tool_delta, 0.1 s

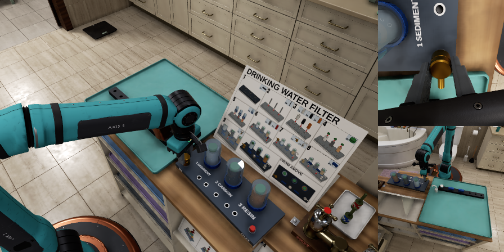R -34 765 555, 0 100 0, -63 0 -78, 29. Camera 844, -2 74 67, 100 3 0

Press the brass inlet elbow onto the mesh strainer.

R500500508500500500471
